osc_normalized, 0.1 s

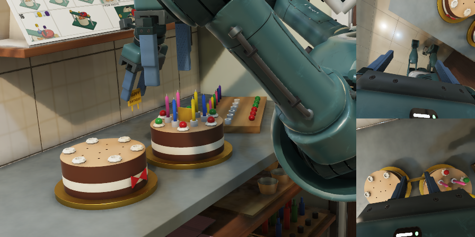R 547 -153 170, 40 -7 -91, -18 -98 0, 45. L 307 173 287, 0 0 -100, 0 -100 0, 110. Base. Camera -16 891 427, 39 -88 -27, -92 -38 -6

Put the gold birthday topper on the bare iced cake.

[0.005, 0.155, -0.018, -0.003, -0.005, -0.005, 0.24, 0.000, 0.000, 0.000, 0.000, 0.000, 0.000, -1.00, 0.000, 0.000, 0.000]
